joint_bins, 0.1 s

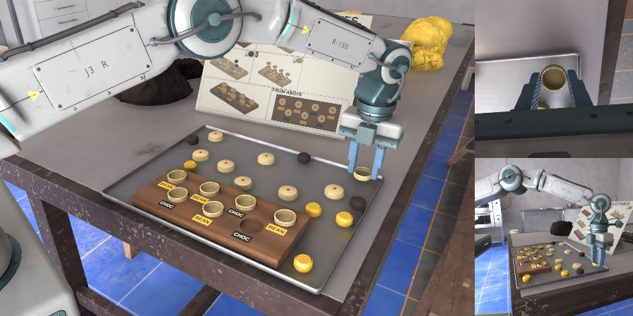R joints 8 67 -12 46 11 67 -35, 744 -153 33, 0 0 -100, 30 -95 0, 36. Torso joints 457. Base. Camera 107 -513 477, 55 65 -52, 76 -65 0

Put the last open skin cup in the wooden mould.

124 115 122 152 133 118 129 83 128 128 128 128
